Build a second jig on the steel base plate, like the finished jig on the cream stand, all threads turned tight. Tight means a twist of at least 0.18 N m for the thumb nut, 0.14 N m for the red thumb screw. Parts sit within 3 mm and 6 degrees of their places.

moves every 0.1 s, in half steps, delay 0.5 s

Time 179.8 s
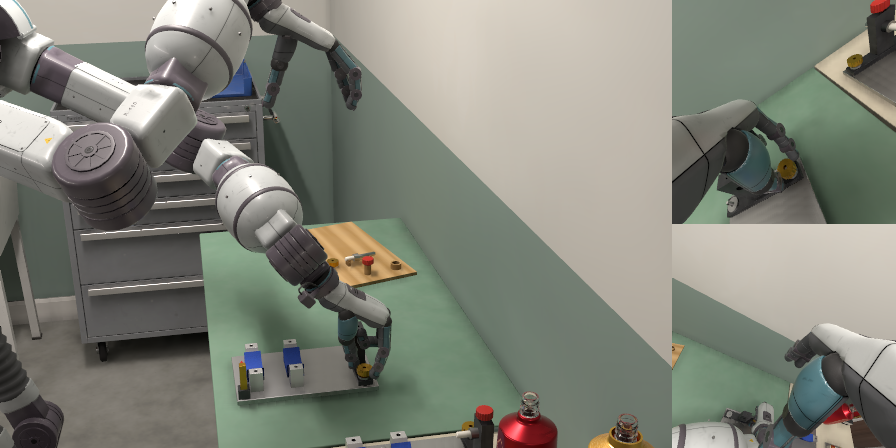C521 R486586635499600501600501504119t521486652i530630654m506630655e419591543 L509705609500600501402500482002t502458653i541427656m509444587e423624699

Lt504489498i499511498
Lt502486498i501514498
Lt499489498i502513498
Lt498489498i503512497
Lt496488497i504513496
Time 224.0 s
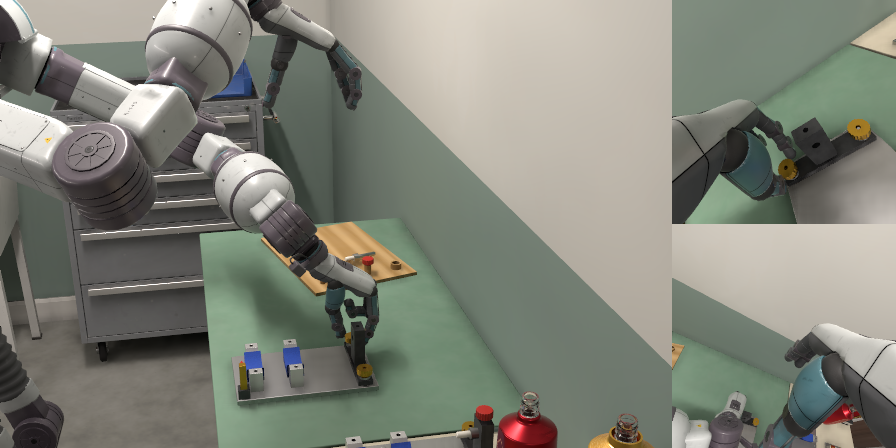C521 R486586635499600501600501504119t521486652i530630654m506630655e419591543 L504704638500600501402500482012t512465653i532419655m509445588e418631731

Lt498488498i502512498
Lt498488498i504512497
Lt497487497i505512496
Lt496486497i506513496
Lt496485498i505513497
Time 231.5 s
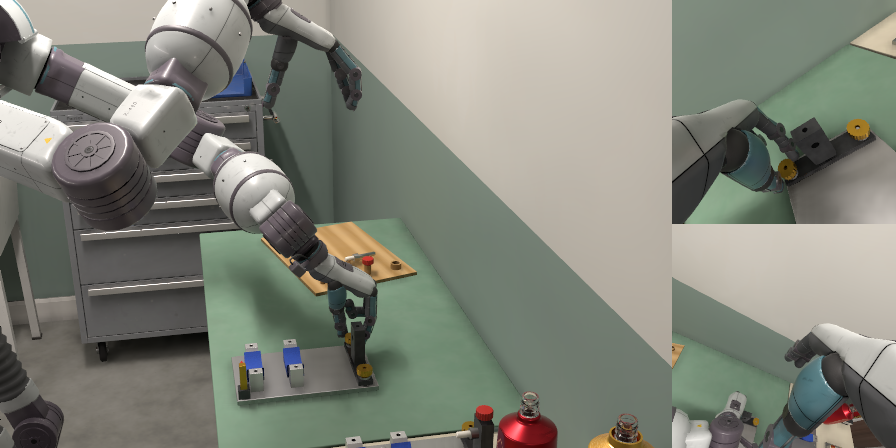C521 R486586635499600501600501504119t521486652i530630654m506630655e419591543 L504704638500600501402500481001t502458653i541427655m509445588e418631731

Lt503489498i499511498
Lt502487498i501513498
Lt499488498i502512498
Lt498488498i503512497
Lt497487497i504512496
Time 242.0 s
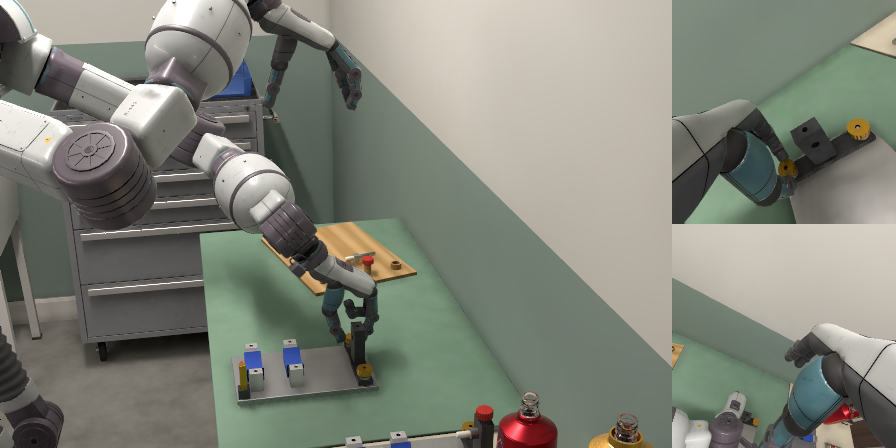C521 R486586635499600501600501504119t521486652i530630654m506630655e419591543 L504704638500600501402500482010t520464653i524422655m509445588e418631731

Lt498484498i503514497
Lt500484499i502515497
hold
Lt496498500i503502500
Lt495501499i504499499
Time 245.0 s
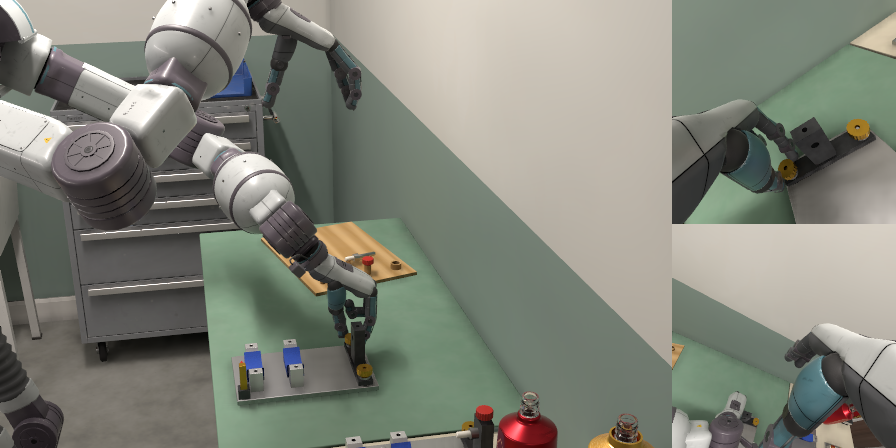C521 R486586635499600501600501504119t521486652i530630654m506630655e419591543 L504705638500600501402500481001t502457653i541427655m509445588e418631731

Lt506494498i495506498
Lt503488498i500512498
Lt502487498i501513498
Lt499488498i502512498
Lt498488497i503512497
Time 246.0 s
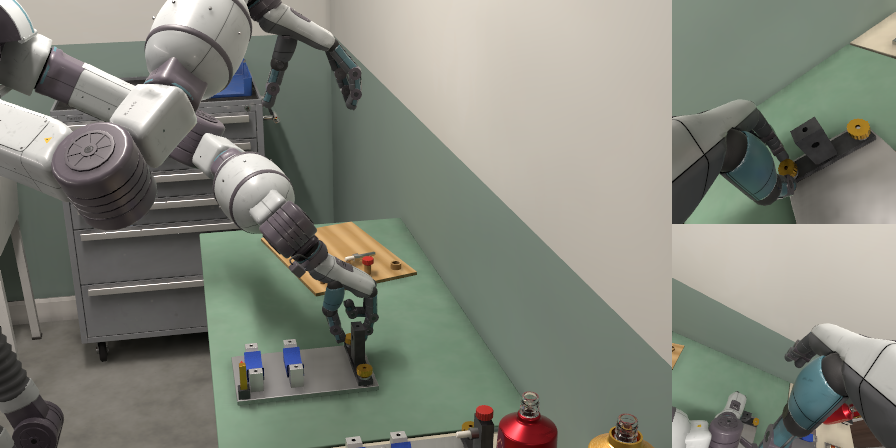C521 R486586635499600501600501504119t521486652i530630654m506630655e419591543 L504704638500600501402501482010t520464653i524422655m509445588e418631731

Lt500484498i501514496
Li499514496
Lt496499500i504501500
Lt495502500i505499500
Lt497504500i503497500
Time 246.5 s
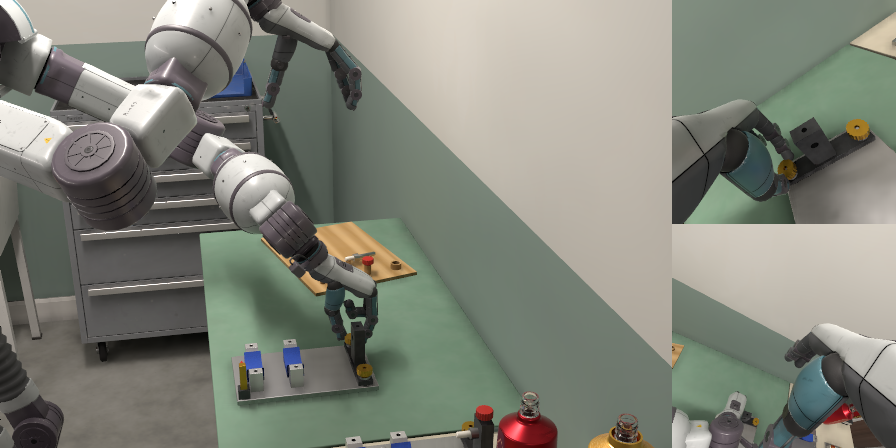C521 R486586635499600501600501504119t521486652i530630654m506630655e419591543 L504704638500600501402500482003t509459653i535426655m509445588e418631731

Lt503507500i496493500
Lt511510500i488491500
Lt516509500i484492500
Lt514505500i487496500
Lt508498499i493503499
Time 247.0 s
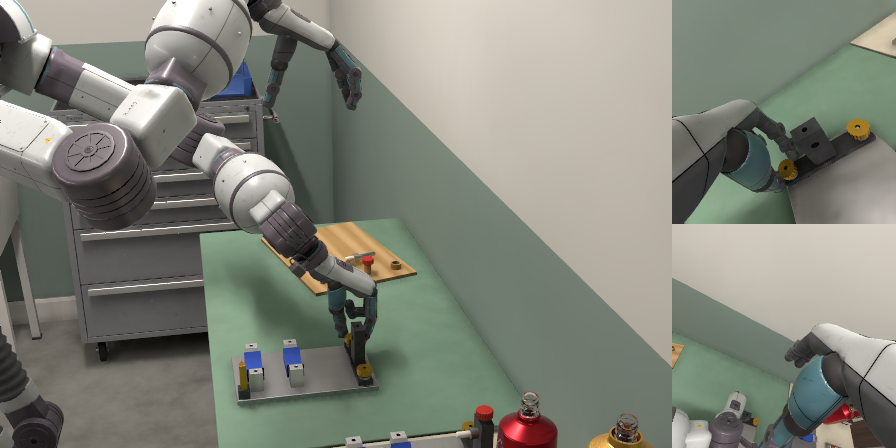C521 R486586635499600501600501504119t521486652i530630654m506630655e419591543 L504705639500600501402500481001t502458653i542427655m509445588e418631731

Lt504490498i498510498
Lt502487498i501514498
Lt499488498i502512498
Lt499488497i503512497
Lt498487497i504512497
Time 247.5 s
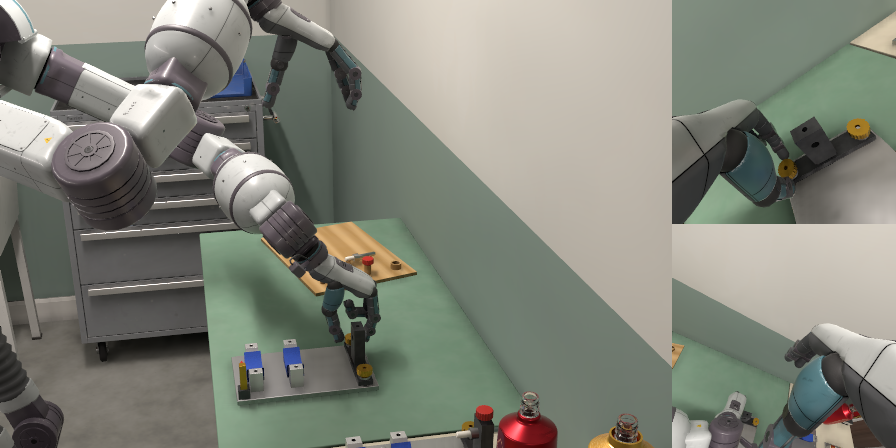C521 R486586635499600501600501504119t521486652i530630654m506630655e419591543 L504705638500600501402500482015t520467653i524418655m509445588e418631731

Lt497486497i505512496
Lt496485498i505513497
Lt497484498i505514497
Lt498484498i504514497
Lt500484498i503515496
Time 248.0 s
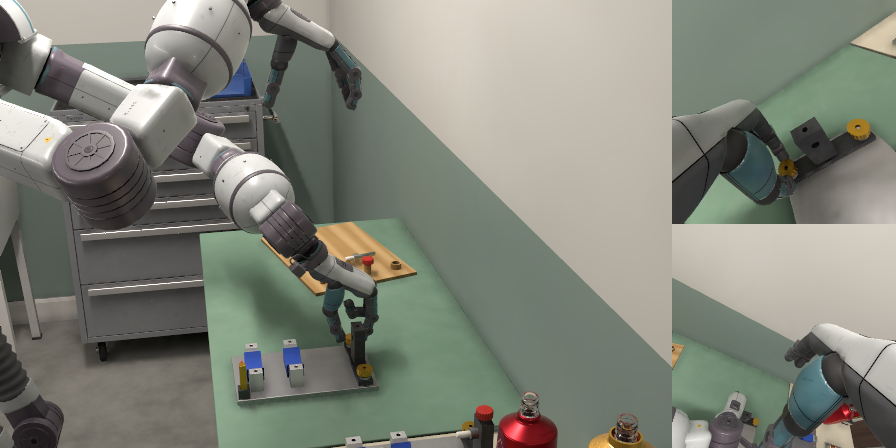C521 R486586635499600501600501504119t521486652i530630654m506630655e419591543 L504704638500600501402501481010t518464653i525422655m509445588e418631731

Lt501485498i500514496
Lt496498500i503502500
Lt495501500i504499500
Lt496503500i504498500
Lt501506500i499495500
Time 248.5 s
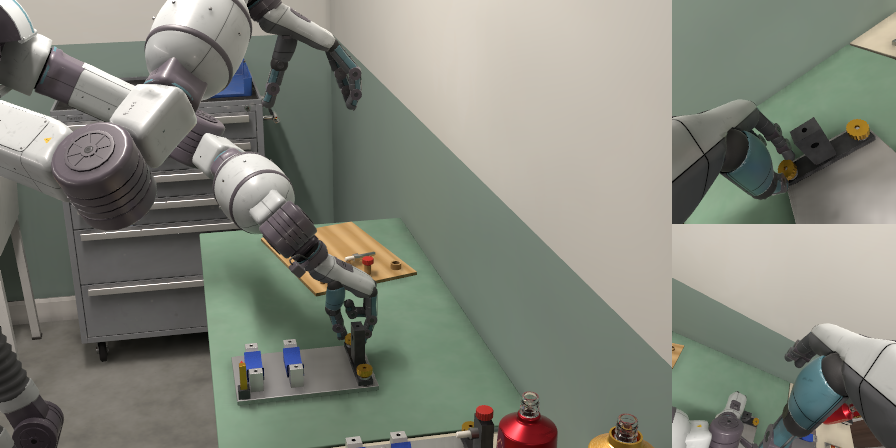C521 R486586635499600501600501504119t521486652i530630654m506630655e419591543 L504704638500600501402501482001t508458653i537427655m509445588e418631731

Lt509509500i492492500
Lt515510500i485491500
Lt516507500i485493500
Lt510501499i490500499
Lt505493498i496508498
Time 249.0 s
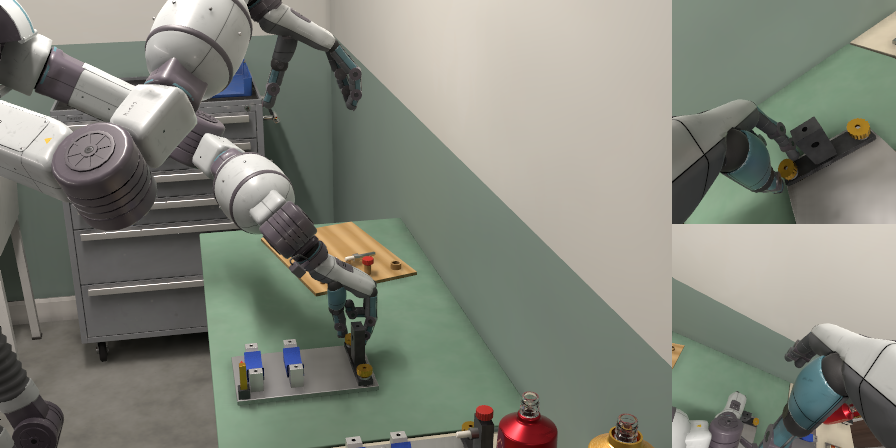C521 R486586635499600501600501504119t521486652i530630654m506630655e419591543 L504705639500600501402500481003t502459653i542426655m509445588e418631731

Lt502487498i500513498
Lt499487498i501513498
Li502512498
L500502500t498488497i504512497
Lt497487497i505512496
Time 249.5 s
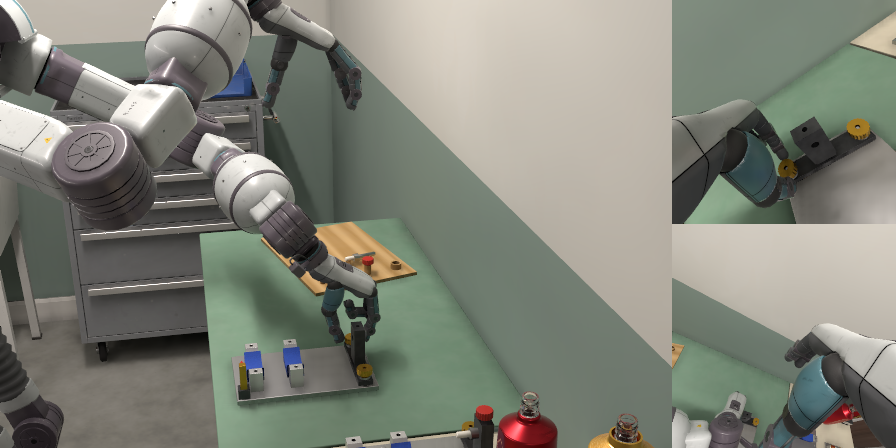C521 R486586635499600501600501504119t521486652i530630654m506630655e419591543 L504705638500600501402500482014t520467653i524418655m509445588e418631731

Lt497486497i506513496
Lt496485498i505513497
Lt497484498i504514497
Lt499484499i503514497
Lt501485498i501514496
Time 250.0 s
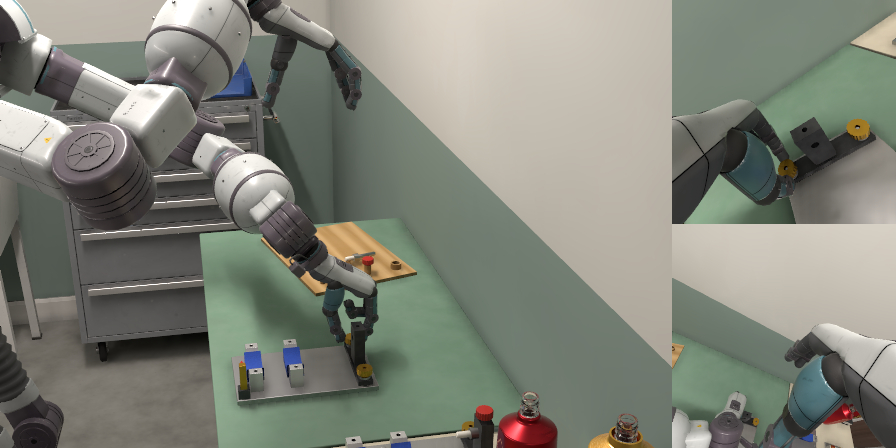C521 R486586635499600501600501504119t521486652i530630654m506630655e419591543 L504704638500600501402501481010t517464653i526422655m509445588e418631731

Lt496497500i503504500
Lt496500500i504501500
Lt495502500i504499500
Lt498504500i501497499
Lt505508500i494493500
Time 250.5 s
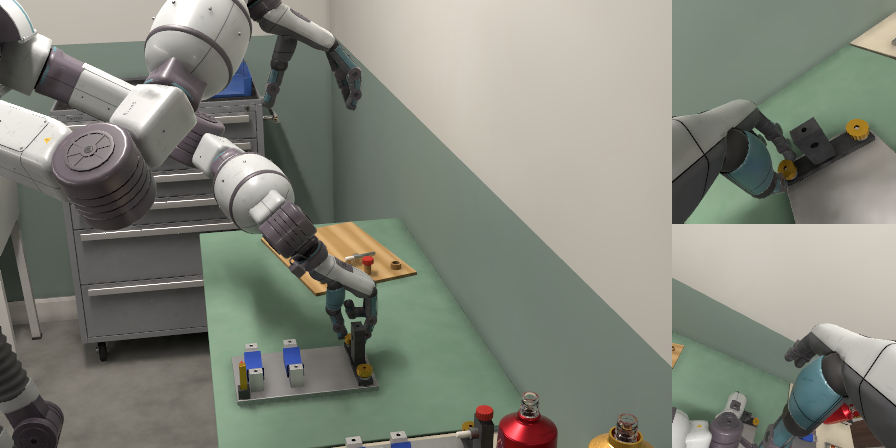C521 R486586635499600501600501504119t521486652i530630654m506630655e419591543 L504704638500600501402500482000t507457653i537427655m509445588e418631731

Lt513510500i487491500
Lt517509500i485492500
Lt513504499i489497499
Lt507496499i494504499
Lt503489498i498511498
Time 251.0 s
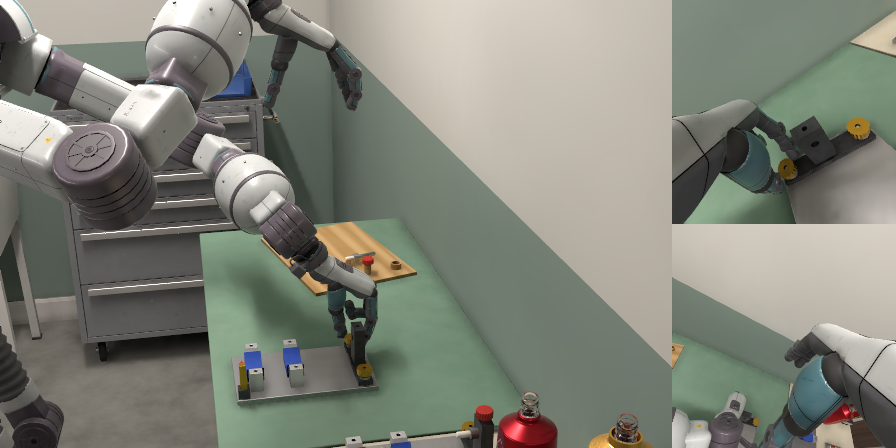C521 R486586635499600501600501504119t521486652i530630654m506630655e419591543 L504705639500600501402500482005t503460653i540425655m509445588e418631731

Lt502486498i501513498
Lt499488498i502512498
Lt498488498i503512498
Lt497487497i504512497
Lt496486497i505513496
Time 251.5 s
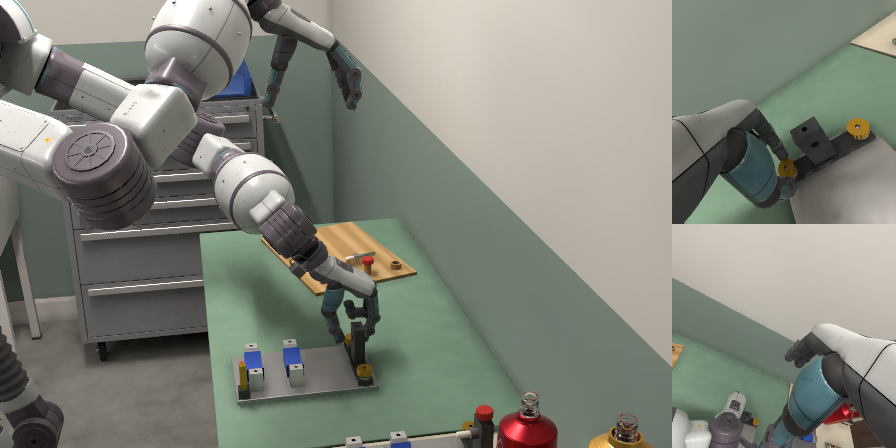C521 R486586635499600501600501504119t521486652i530630654m506630655e419591543 L504705638500600501402500482012t520465653i523421655m509445588e418631731

Lt497485497i506513496
Lt497484498i505514497
Lt499484499i504514497
Lt500484499i502514497
Li500514496
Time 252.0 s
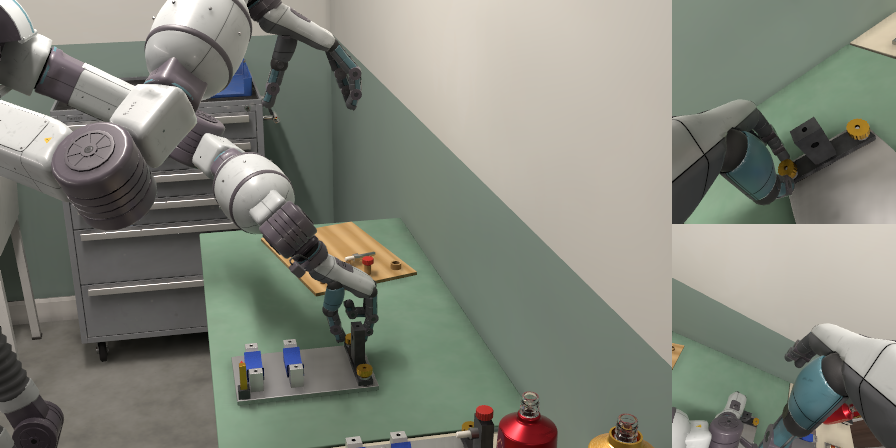C521 R486586635499600501600501504119t521486652i530630654m506630655e419591543 L504705638500600501402501482009t516463653i527423655m509445588e418631731

Lt496498499i503502499
Lt495502500i504499500
Lt496503500i502497500
Lt502507500i498494500
Lt510509500i490491500
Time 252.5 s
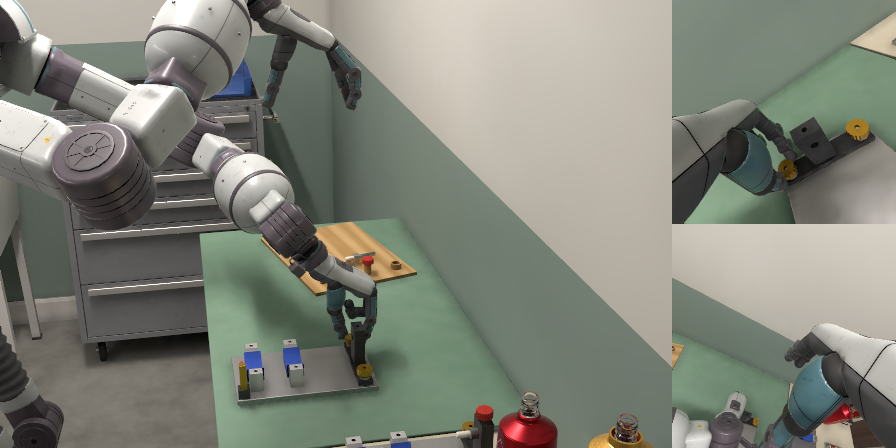C521 R486586635499600501600501504119t521486652i530630654m506630655e419591543 L504704638500600501402500482000t506456654i538428655m509445588e418631731

Lt516510500i485491500
Lt515506500i486495500
Lt510499499i492502499
Lt504491498i497509498
Lt502487498i500513498
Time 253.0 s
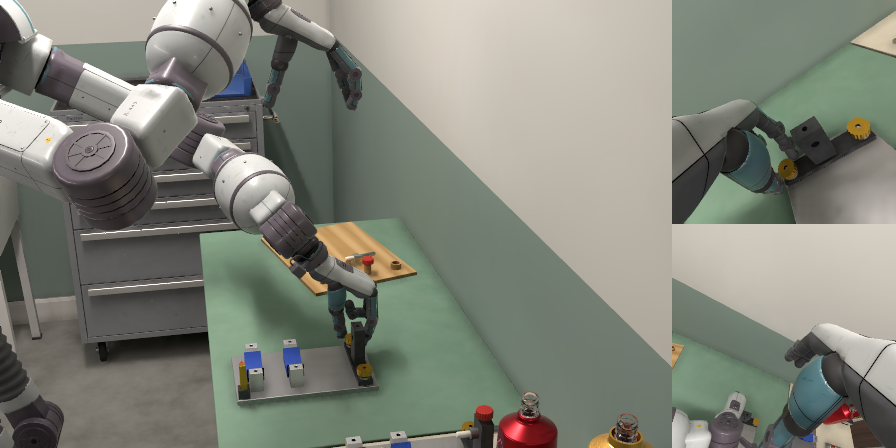C521 R486586635499600501600501504119t521486652i530630654m506630655e419591543 L504705639500600501402500482007t506462654i538422655m509445588e418631731

Lt499488498i501512498
Li503512498
Lt498488497i504512497
Lt497487497i505512497
Lt496486497i505513496
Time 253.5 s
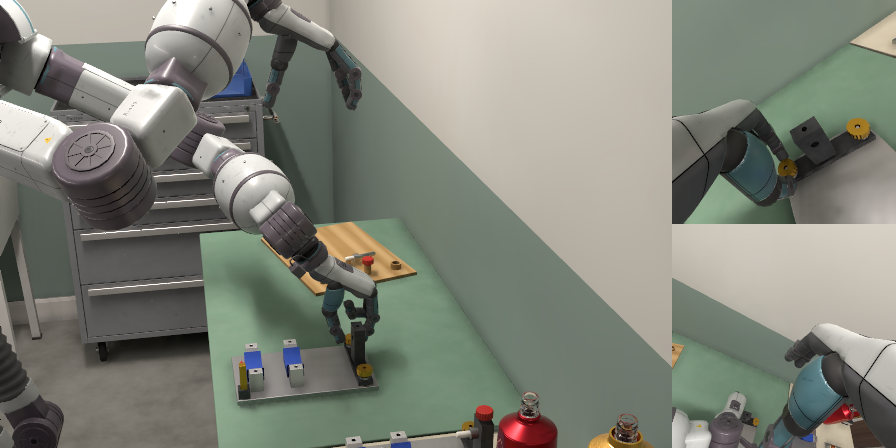C521 R486586635499600501600501504119t521486652i530630654m506630655e419591543 L504705638500600501402500482011t521464653i523421655m509445588e418631731

Lt496485498i505513497
Lt497484498i504514497
Lt499484499i503515497
Lt501485498
Lt496497499i503503499
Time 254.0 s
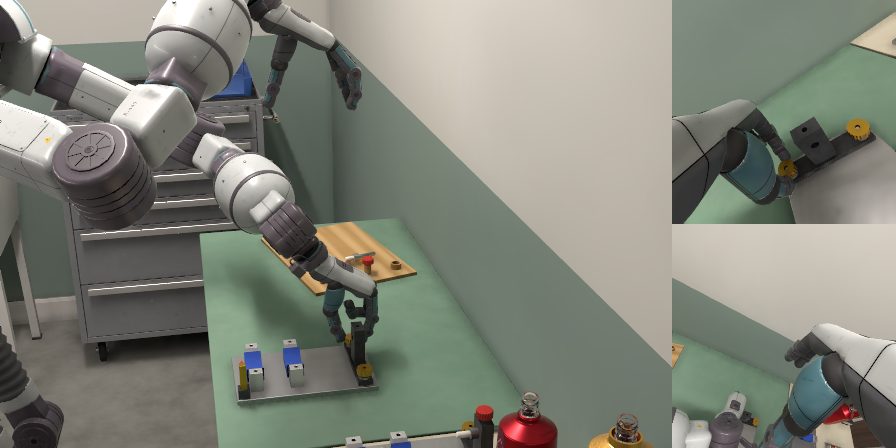C521 R486586635499600501600501504119t521486652i530630654m506630655e419591543 L504705638500600501402501481008t515463653i529423655m509445588e418631731

Lt495500499i504500499
Lt494501500i504499500
Lt499504500i500496500
Lt507508500i493492500
Lt515510500i487491500
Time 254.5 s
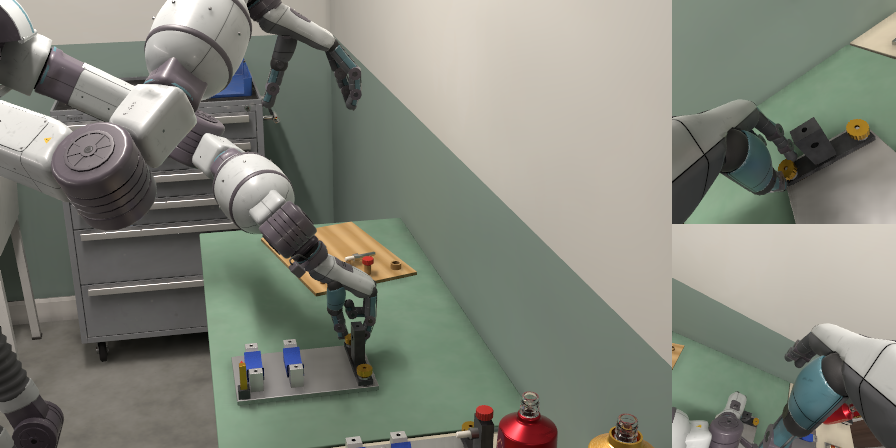C521 R486586635499600501600501504119t521486652i530630654m506630655e419591543 L504704638500600501402501481000t506457653i538428656m509445588e418631731

Lt516509500i485493500
Lt511502499i489499499
Lt506494499i495506499
Lt503488498i499512498
Lt502487498i501513498
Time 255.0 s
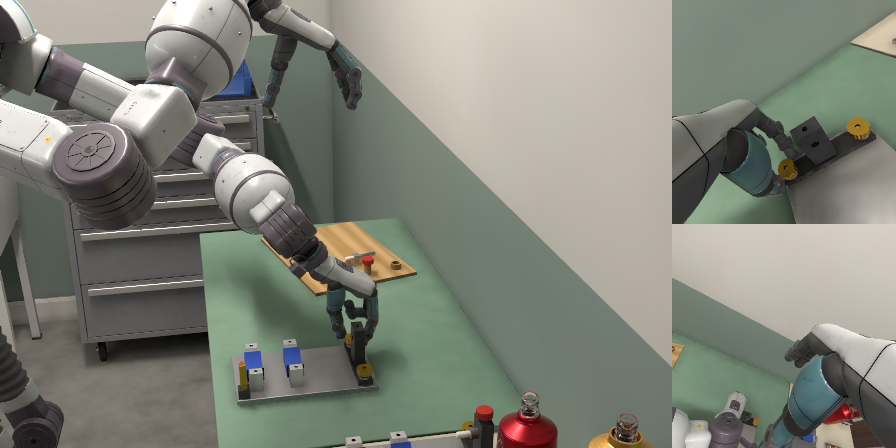C521 R486586635499600501600501504119t521486652i530630654m506630655e419591543 L504705638500600501402500482011t510464653i534420655m509445588e418631731

Lt499488497i502512497
Lt498488497i503512497
Lt497487498i505512497
Lt496486498i506513497
Lt496485498i506514497
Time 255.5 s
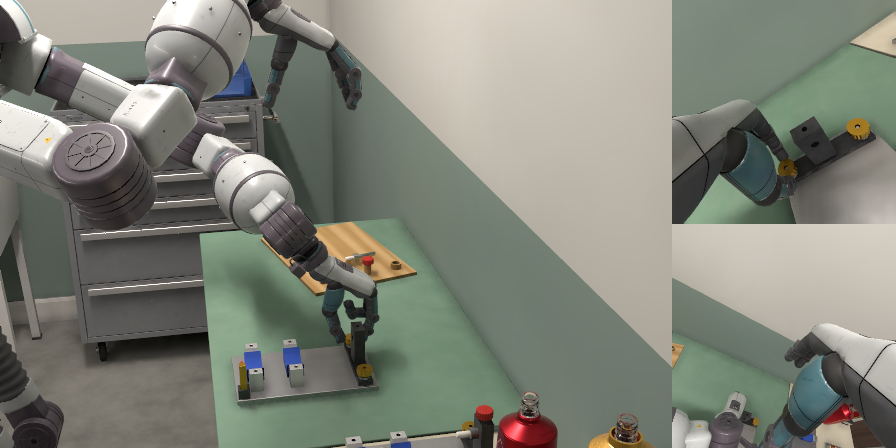C521 R486586635499600501600501504119t521486652i530630654m506630655e419591543 L504705638500600501402500482011t520464653i523421655m509445588e418631731

Lt497484497i505515496
Lt497484497i503515496
Lt498484498i501515496
Li499515496
Lt500491499i500509498
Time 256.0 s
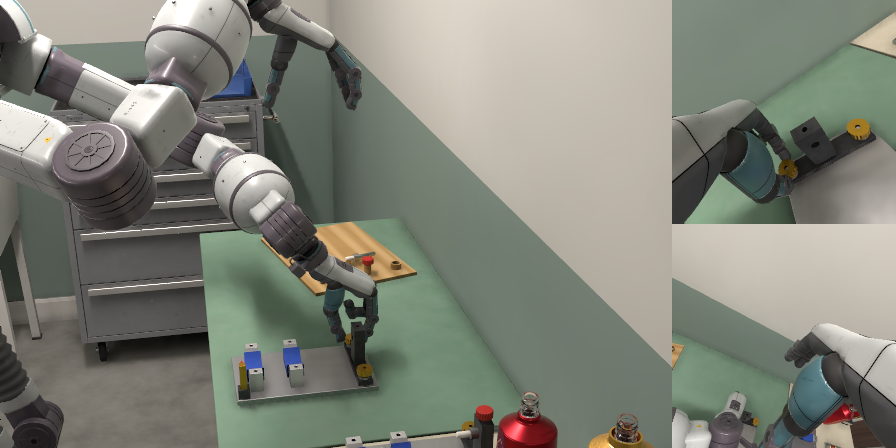C521 R486586635499600501600501504119t521486652i530630654m506630655e419591543 L504704638500600501402500481008t514462654i531423656m509445588e418631731

Lt495496499i502503499
Lt494501499i504499499
Lt496504500i501497500
Lt504509500i495493500
Lt513510500i488491500
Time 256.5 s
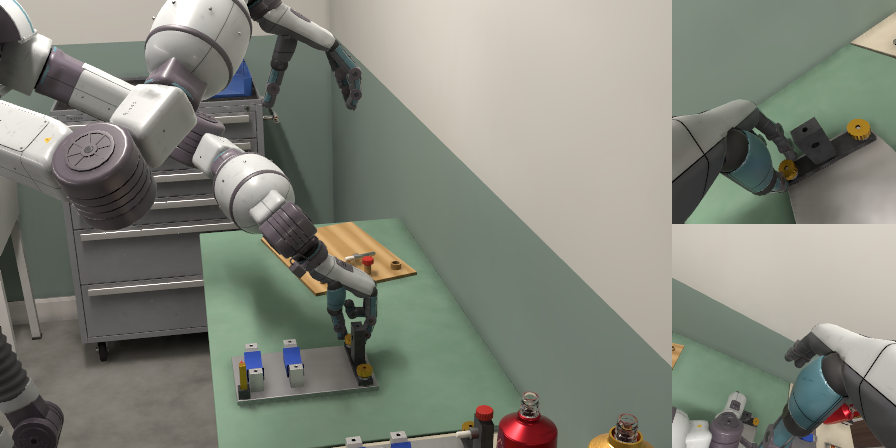C521 R486586635499600501600501504119t521486652i530630654m506630655e419591543 L504705639500600501402500481000t507457654i539427656m509445588e418631731

Lt517509500i485492500
Lt498499500i501501500
Lt502500500i498499500m500500503
Lt506501500i495498500m499501505
hold
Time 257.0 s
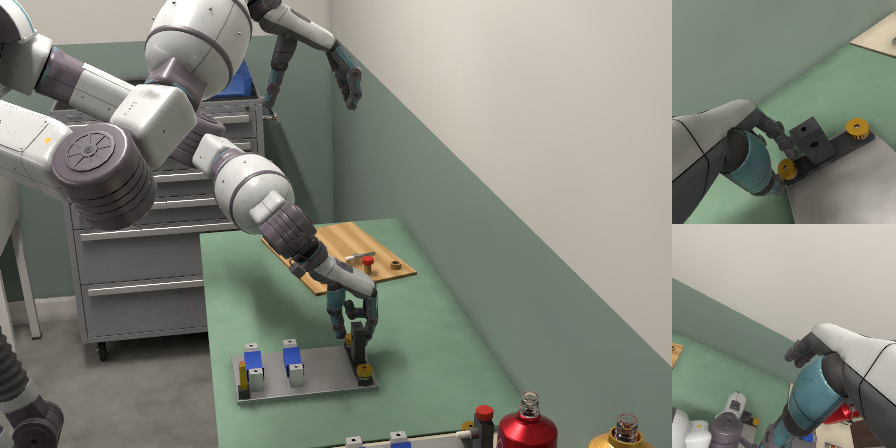C521 R486586635499600501600501504119t521486652i530630654m506630655e419591543 L504705638500600501402500482010t508463654i535421655m509445588e418631731

Lt506500500i496501500
Lt501502499i497499499
Lt500503499i498498499
L500502500
hold
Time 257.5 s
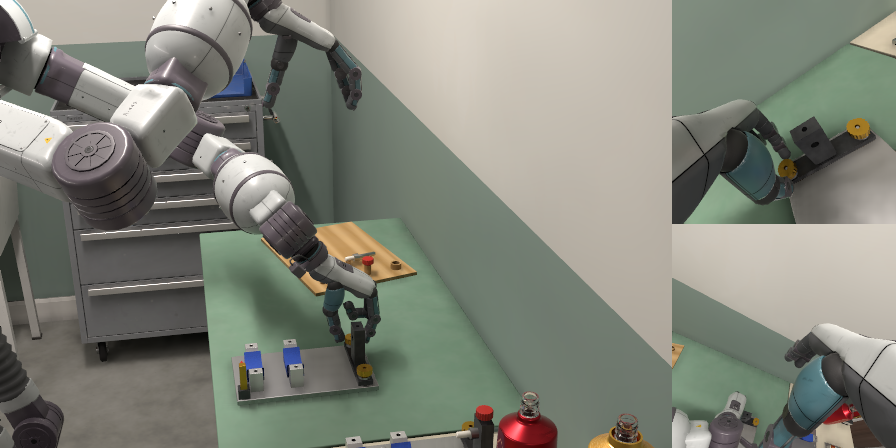C521 R486586635499600501600501504119t521486652i530630654m506630655e419591543 L504705638500600501402500482015t520467654i525416655m508446592e418631731

hold
hold
hold
L500486500t501498500i500501500
L500472502t501497500i500502500
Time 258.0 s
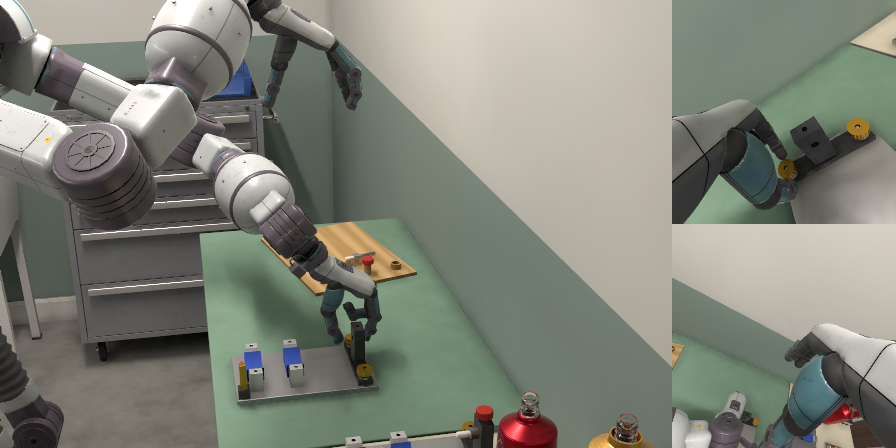C521 R486586635499600501600501504119t521486652i530630654m506630655e419591543 L504705638500600501402500482019t521470653i523415654m508446593e417631731

L501460506500504500500t501499500i500500501
L501456514500508502500i500501500
L501448530500518502500t500496499i500505499m500500499e505466553
L503446551500528500500t500501500i500502499m500500501e500460576
L504452575500532500500t500498500i500504500m500500499e490460595
L502462593500534502500t500495499i501505499m500500497e479464604
L503472603500534502500t500493499i501508499m500500496e471466608
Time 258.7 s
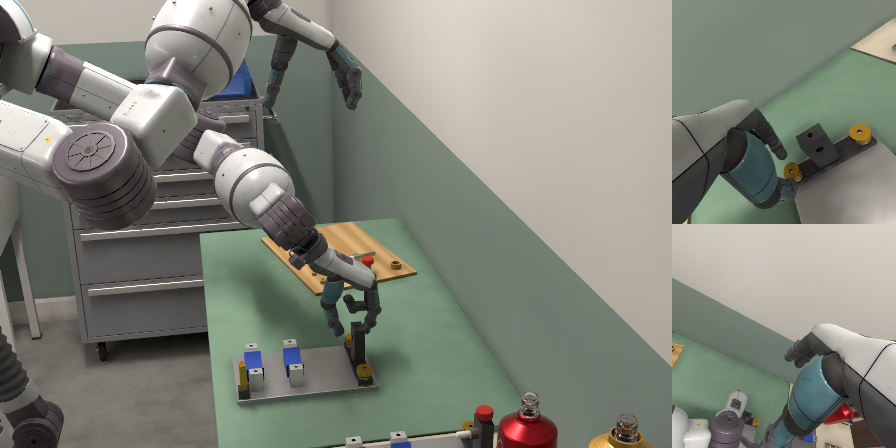C521 R486586635499600501600501504119t521486652i530630654m506630655e419591543 L504700639501600501402501483017t522468653i523416655m508446592e418629733

L505480607500534502500t499502501i499496501m500500502e465466603
L503492609500534502500m500500503e462468597
L505496609498534502500t500505501e458468590
L505504611498534502500i500498500m500499501e460470580
L505506611500534502500
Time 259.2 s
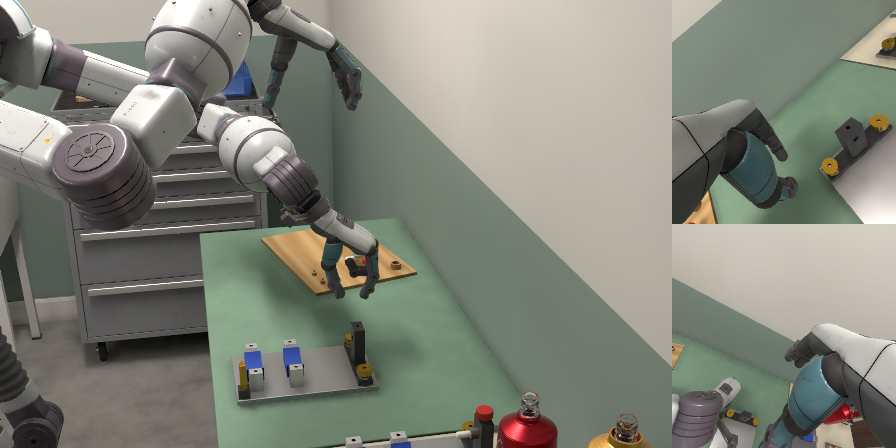C521 R486586635499600501600501504119t521486652i530630654m506630655e419591543 L505686657501600502401501511010t522464652i524422654m508446590e415618759

L505510611500534502500
L505512609498534502500
L503516609498534502500
L503520609500534502500
L503522607500534502500
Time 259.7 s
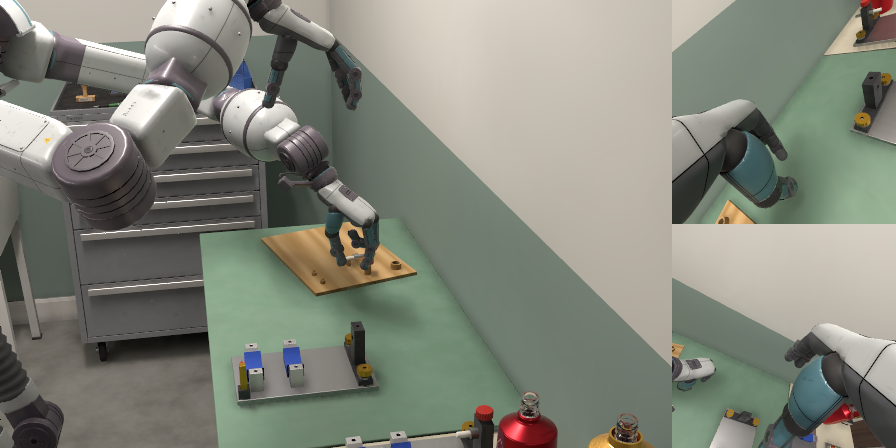C521 R486586635499600501600501504119t521486652i530630654m506630655e419591543 L506684687501600502409500541016t521468653i523417655m508446593e404610782

L505524605500534502500e480508516
L504526595500532500500e489512507
L503526585500532500500
L501526570502526502500
L502524555502516500500
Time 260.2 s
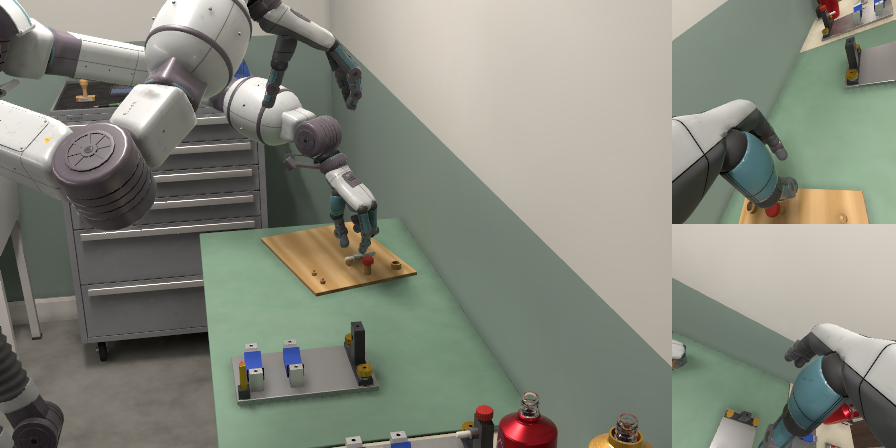C521 R486586635499600501600501504119t521486652i530630654m506630655e419591543 L507688716500600502427499568016t522468653i523417655m508445593e395608793

L501526530502508500500
L501522512
L500516500
L500510500
hold
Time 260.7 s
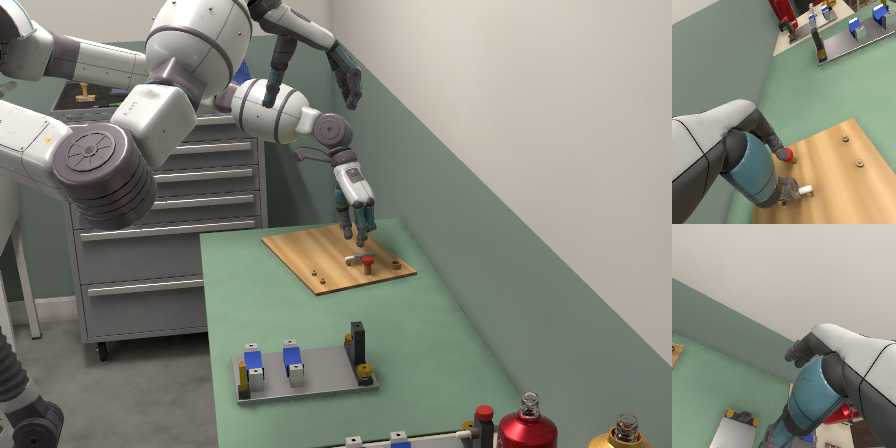C521 R486586635499600501600501504119t521486652i530630654m506630655e419591543 L508695739500600501448499586016t522468653i523417655m508445593e393612793

hold
hold
L500512500
L502522500498500500500
L502530500
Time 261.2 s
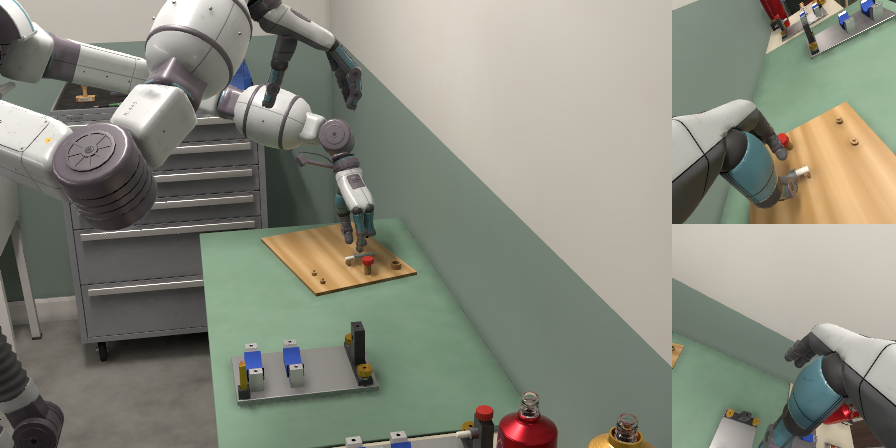C521 R486586635499600501600501504119t521486652i530630654m506630655e419591543 L508699742500600502450499587016t522468653i523417655m508445593e394614792

L502530500e503510490
L500526500e503506492
L500518498
L500510500
hold
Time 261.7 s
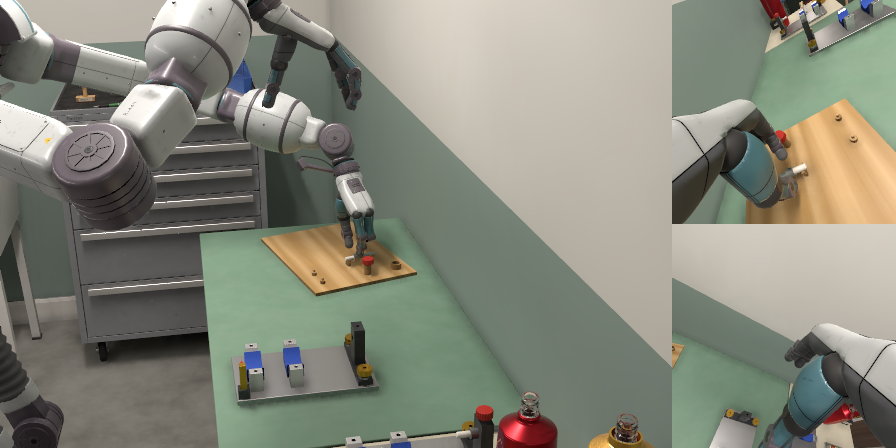C521 R486586635499600501600501504119t521486652i530630654m506630655e419591543 L508703742500600501450499587016t522468653i523417655m508445593e394617790

hold
hold
Lt500498500i500502500
Lt500495500i500505500
hold
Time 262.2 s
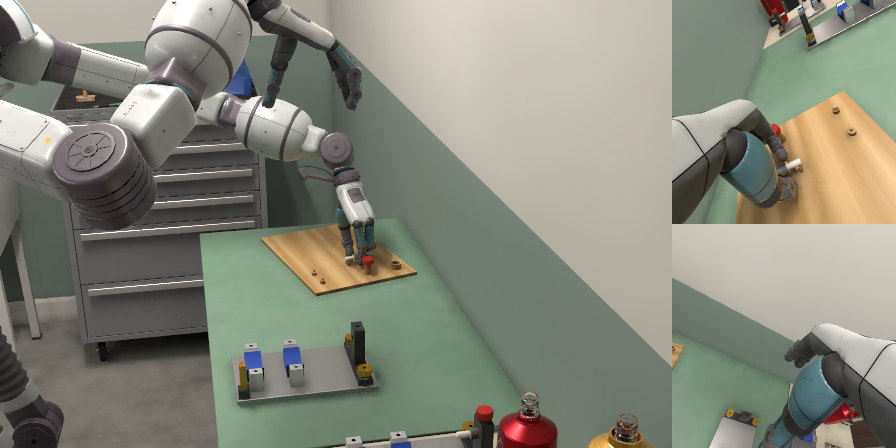C521 R486586635499600501600501504119t521486652i530630654m506630655e419591543 L508708742500600501450499587016t522468653i523417655m508445593e395618789

Lt500496500i501506500
Lt500497500i501506500
Lt500497500i501506500
Lt499496500i500506500
Li500500499
Lt500498499i501505498
Lt501492498i502511497m500500497
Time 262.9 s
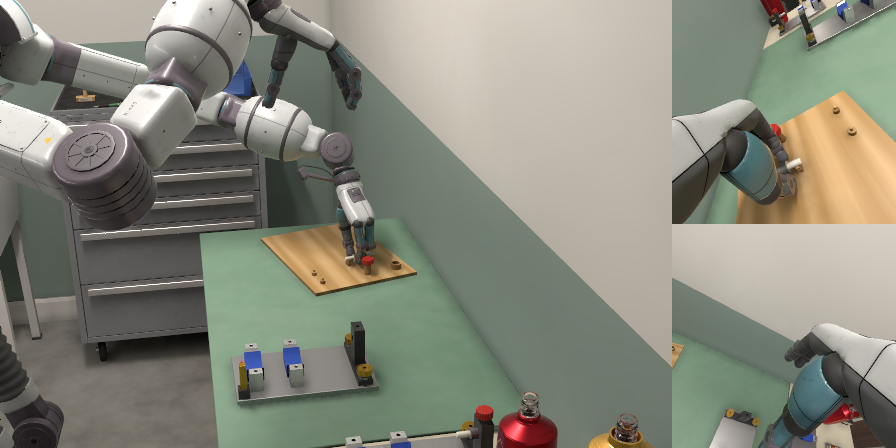C521 R486586635499600501600501504119t521486652i530630654m506630655e419591543 L508708742500600501450499587009t522463653i523422655m508445593e395618789

Lt502487496i503516495m500501496
Lt501486496i502517495
Lm500500496
L498500500t501486496i502516495m500500496
Lm500500496
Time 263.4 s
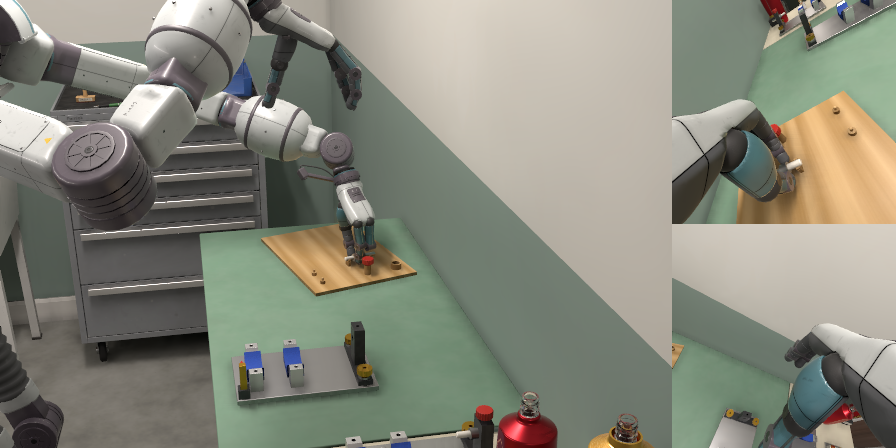C521 R486586635499600501600501504119t521486652i530630654m506630655e419591543 L508708742500600501450499587004t521460653i524425655m508445593e395618789

Lm500500496
hold
L500498500t502485496m500500496
L500488500
L500476498m500500497
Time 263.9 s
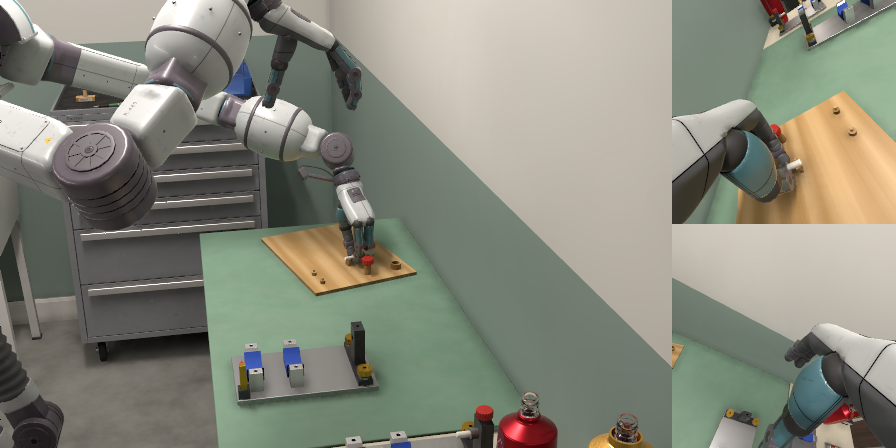C521 R486586635499600501600501504119t521486652i530630654m506630655e419591543 L508708742500600501450499587003t521460653i524427655m508446586e394618789

L501464494m500499498
L497458486
L495452471500502500500
L494446457500504500500e503472510
L492440441500504500500e507470507
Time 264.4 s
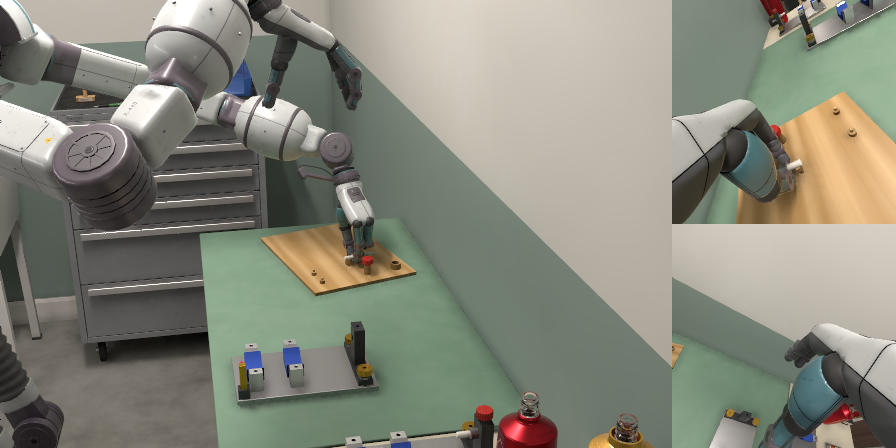C521 R486586635499600501600501504119t521486652i530630654m506630655e419591543 L508706742500600501450499587003t521460653i524427655m509446581e394617790

L489438429498504500500e510472503
L486444418498506500500e514476497
L487446412500506500500
L487450408500506502500
L487452408
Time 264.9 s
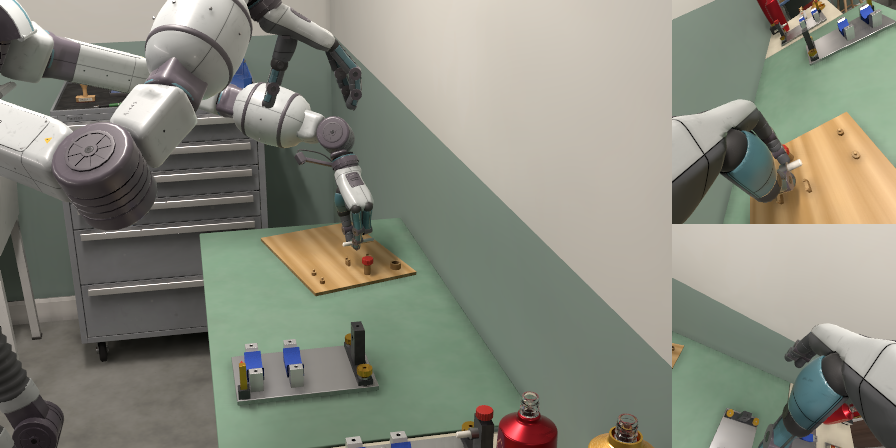C521 R486586635499600501600501504119t521486652i530630654m506630655e419591543 L507693734501600501451499587003t521460653i524427655m509445579e394610793

L485458408500504500500e524482478
L484462406500506500500e529482475
L486464404498506500500e531486471
L484472402498506502500
L486470400500506500500
